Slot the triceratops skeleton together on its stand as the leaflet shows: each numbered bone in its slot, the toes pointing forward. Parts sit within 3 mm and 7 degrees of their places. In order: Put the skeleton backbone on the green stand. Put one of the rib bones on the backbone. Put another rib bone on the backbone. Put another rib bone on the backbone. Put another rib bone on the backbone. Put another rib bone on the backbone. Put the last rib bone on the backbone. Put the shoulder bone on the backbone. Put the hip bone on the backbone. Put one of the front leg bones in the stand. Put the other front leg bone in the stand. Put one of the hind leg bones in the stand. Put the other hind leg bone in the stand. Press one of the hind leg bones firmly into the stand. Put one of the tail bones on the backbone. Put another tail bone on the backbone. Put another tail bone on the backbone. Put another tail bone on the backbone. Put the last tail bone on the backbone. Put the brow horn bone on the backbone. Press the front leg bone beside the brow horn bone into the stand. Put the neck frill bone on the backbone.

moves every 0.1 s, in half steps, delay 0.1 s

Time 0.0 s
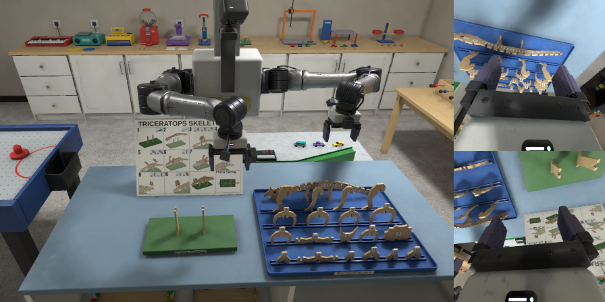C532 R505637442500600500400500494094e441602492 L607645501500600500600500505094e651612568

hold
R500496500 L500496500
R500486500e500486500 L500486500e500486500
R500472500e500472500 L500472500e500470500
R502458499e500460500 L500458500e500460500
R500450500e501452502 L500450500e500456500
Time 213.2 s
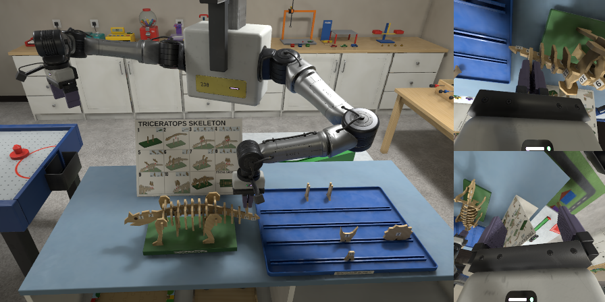C532 R373602483500600500427500568094e352575560 L519670438500600500400500494005e598609451

L500512500
L500512500
L500510500
L500510500
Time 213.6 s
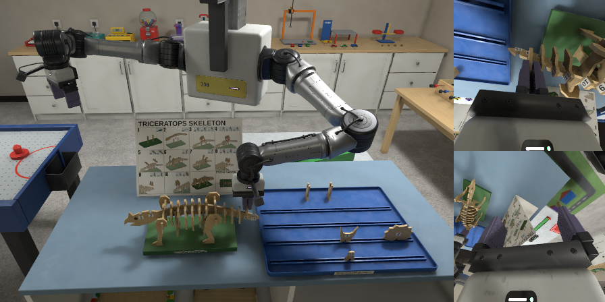C532 R373602483500600500427500568094e352575560 L519672438500600500400500494005e598610451

L500510500
L500510500
L500510500
L501512502
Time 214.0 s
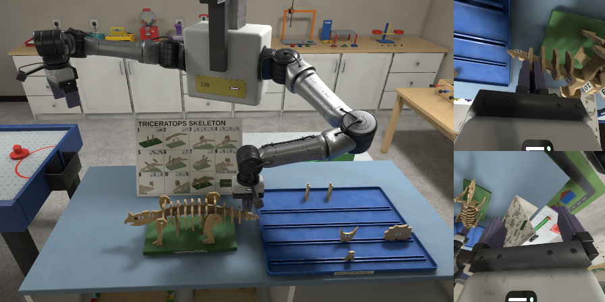C532 R373602483500600500427500568094e352575560 L519674438500600500400500494005e598611451

L501512502
L500510500
hold
L500502500
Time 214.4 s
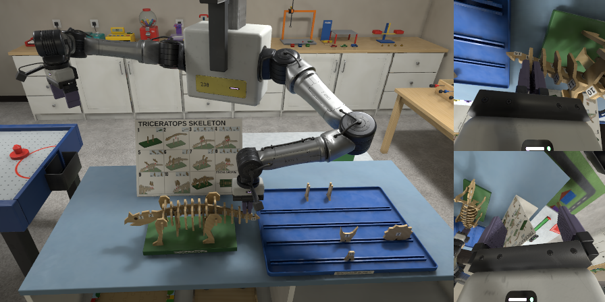C532 R373602483500600500427500568094e352575560 L519676438500600500400500494005e597612451

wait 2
L500500500500500500510
L502500499500500500508
hold
L500500500
hold
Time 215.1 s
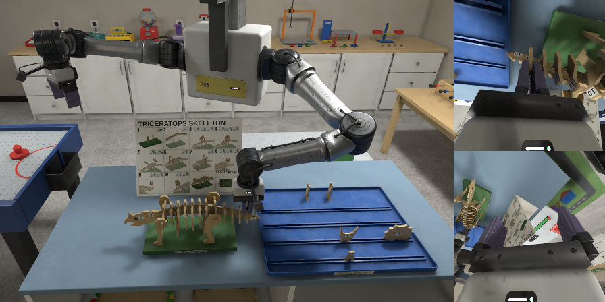C532 R373602483500600500427500568094e352575560 L519676438500600500400500494011e598612451

hold
hold
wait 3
L500484500
L502466499500498500500
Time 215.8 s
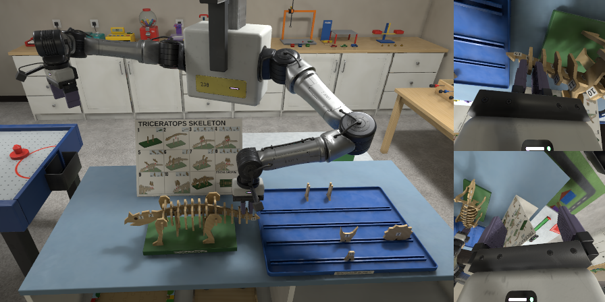C532 R373602483500600500427500568094e352575560 L519676438500600500400500494013e597612451

L513448494500492500500
L530444488500484500511
L557464478500468500500
L581494471500454500500
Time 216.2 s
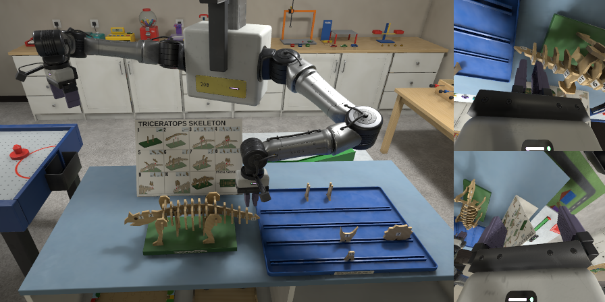C532 R373602483500600500427500568094e352575560 L523666436499600499401499486013e601608452

L593512468500448500500
L595518467500448500500
L595518467500446500500
L595518467502446499500
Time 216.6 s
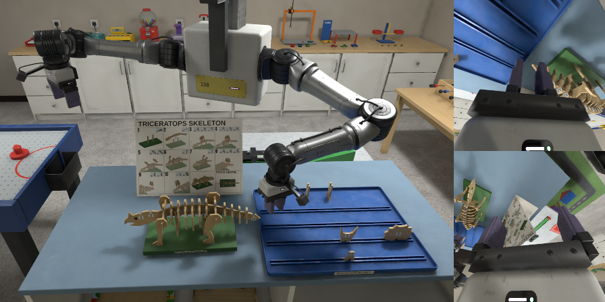C532 R373602483500600500427500568094e352575560 L542668429499600499413499451024e614605460

L595516467502448499500e542484537
L594516465499448498500e538482535
L595516464499446498500e536482534
L595518467500446500500
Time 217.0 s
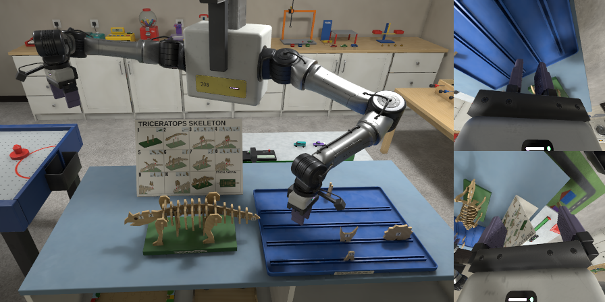C532 R373602483500600500427500568094e352575560 L561672422500600500437500422024e623602468

L594518465500446500500
L594518465500448500500
L595516467500448500500
L591518469499448498500
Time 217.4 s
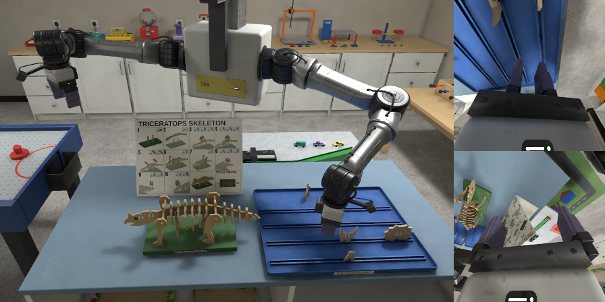C532 R373602483500600500427500568094e352575560 L581675415500600500471500404024e628600474

L581524471499454498500
L567532475500462500500
L542540484500476500500
L519544493
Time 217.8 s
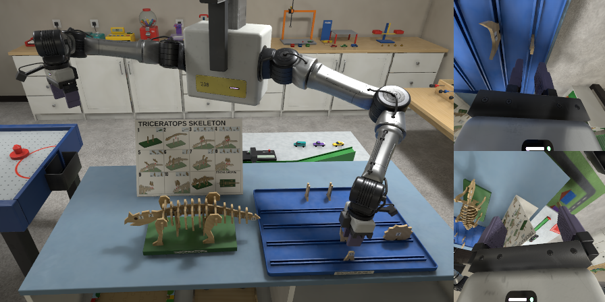C532 R373602483500600500427500568094e352575560 L597681409500600501502501400024e630601476

L504536500499498498500
L500524500
L500510500
L500504500
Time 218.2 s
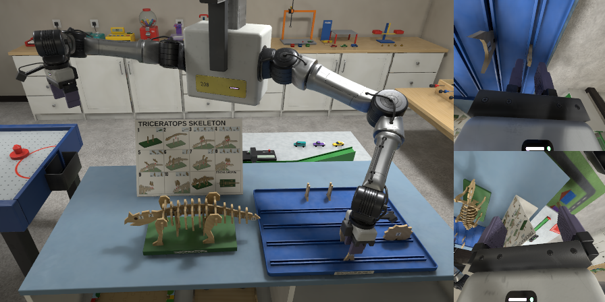C532 R373602483500600500427500568094e352575560 L598688409500600500504500400024e628604475

hold
hold
L500514500
L500528500
L498532501
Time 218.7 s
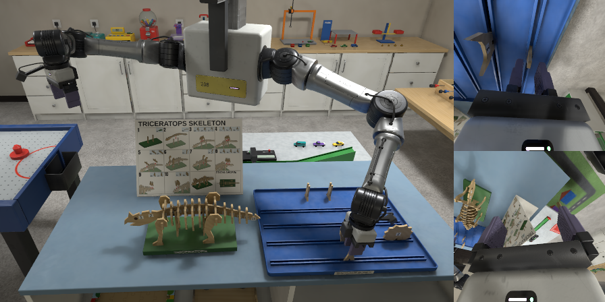C532 R373602483500600500427500568094e352575560 L598690409500600500504500400024e628604475

L500524500
hold
L500504500
hold
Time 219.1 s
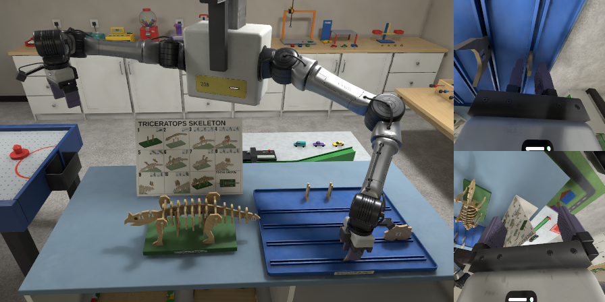C532 R373602483500600500427500568094e352575560 L598694409500600500504500400024e627607474

L500500500500500500476
hold
hold
hold
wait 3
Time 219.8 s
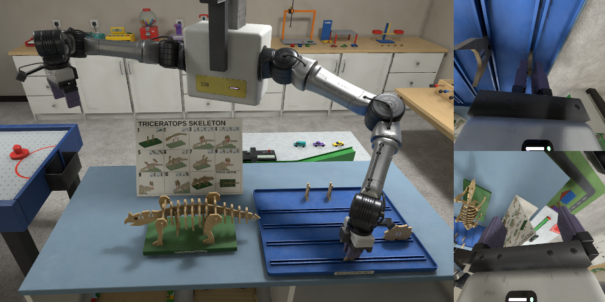C532 R373602483500600500427500568094e352575560 L598694409500600500504500400008e627607474

hold
hold
hold
L500482500
L496462500
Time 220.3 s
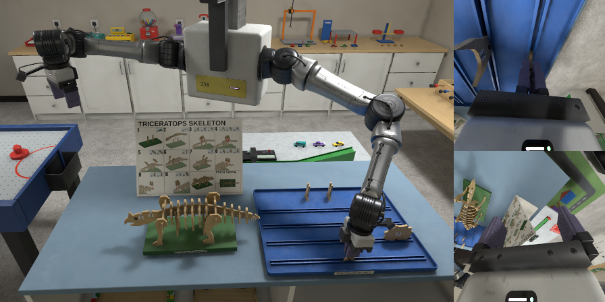C532 R373602483500600500427500568094e352575560 L598694409500600500504500400005e627607474

L483444506500510500500
L465438515500522500500e514472510
L438446525500538500500e507478503
L414462532500552500500e499488494
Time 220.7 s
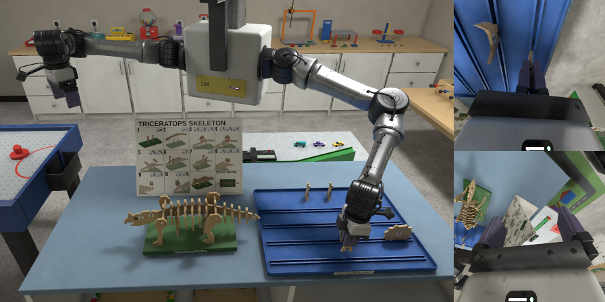C532 R373602483500600500427500568094e352575560 L593682411500600499494499400005e629602476

L403472537503558501500e492496486
L402472540500558500500
L404472539500558500500
L403474537500560500500
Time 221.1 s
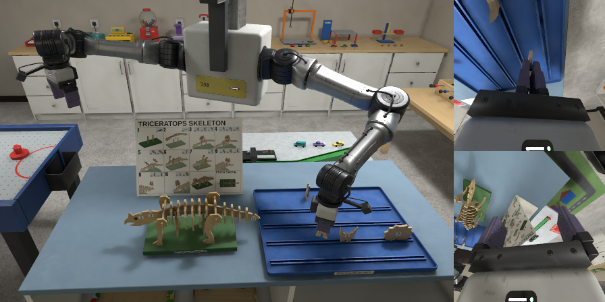C532 R373602483500600500427500568094e352575560 L574676419501600499455499411005e628601474

L403474537502560499500
L403472537500558500500
L403472537500558500500
L403472537500558500500
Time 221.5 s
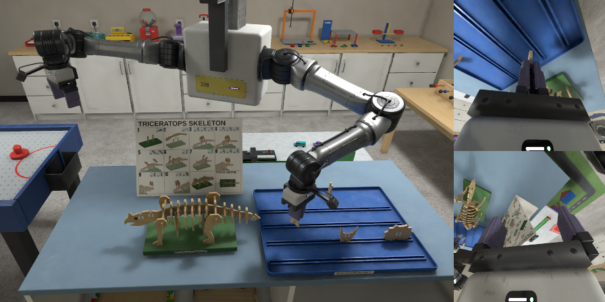C532 R373602483500600500427500568094e352575560 L554670426501600498422500438005e622603468

L404474539500558500500e448504455
L406474538500558500500
L415482534500552500500
L426494529501544502500
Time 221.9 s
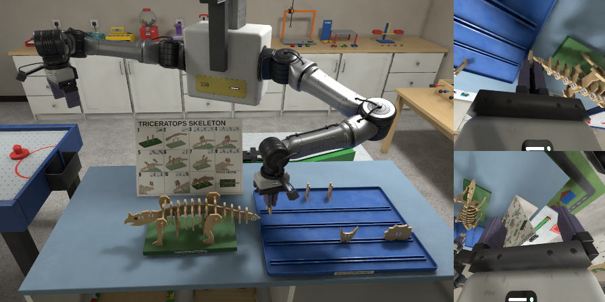C532 R373602483500600500427500568094e352575560 L534664434501600498403500475005e612604459

L451518519501530502500
L473538510500516500500
L492540505
L498528501
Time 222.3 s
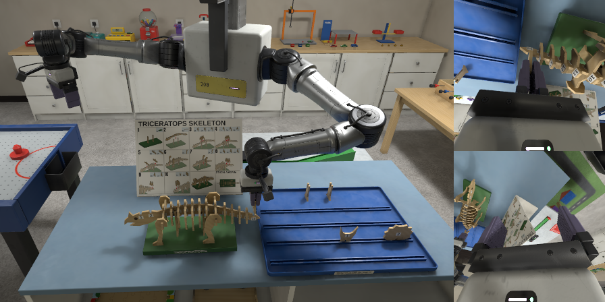C532 R373602483500600500427500568094e352575560 L525669438500600498400500494005e604607454

L502514499
hold
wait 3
L500502500
L500506500
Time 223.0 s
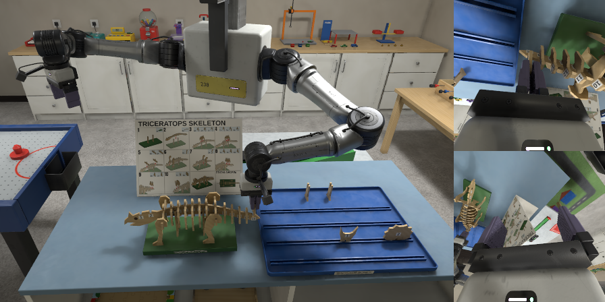C532 R373602483500600500427500568094e352575560 L525672438500600498400500493005e603609454

L500510500
L500510500
L499510498
L499510498
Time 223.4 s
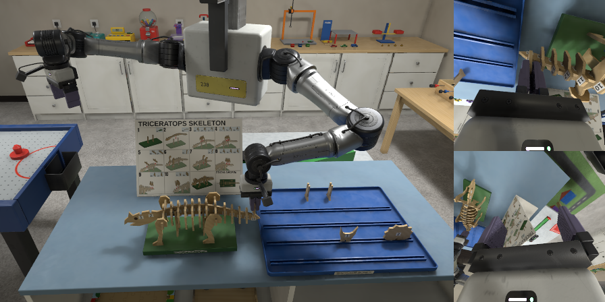C532 R373602483500600500427500568094e352575560 L525673438500600498400500493005e603610454

L500512500
L500512500
L500510500
L500510500
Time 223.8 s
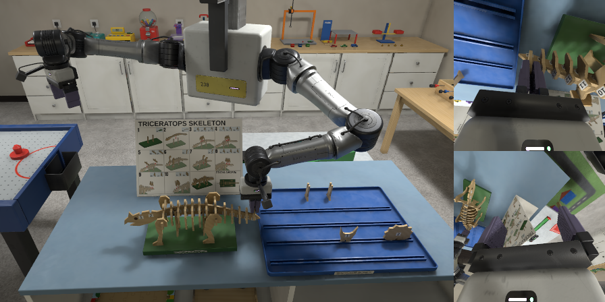C532 R373602483500600500427500568094e352575560 L525676438500600498400500493005e603611454

L500510500
L500510500
L500508500
L500506500
